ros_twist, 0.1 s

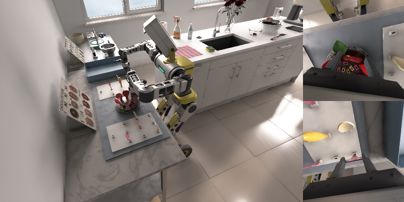R 301 -412 100, 1 0 -100, -2 -100 0, 50. L 328 -10 94, -6 1 -100, 44 90 -2, 68. Base. Camera 569 965 895, -27 -71 -65, -92 39 -5

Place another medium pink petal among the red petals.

right_twist: {linear: {x: 0.014, y: 0.063, z: 0.131}, angular: {x: 0.00, y: 0.00, z: -0.47}}
right_gripper: {position: 0.046}
left_twist: {linear: {x: 0.038, y: 0.063, z: 0.085}, angular: {x: 0.00, y: -0.01, z: 0.62}}
left_gripper: {position: 0.064}
cmd_vel: {linear: {x: 0.000, y: 0.000}, angular: {z: 0.00}}
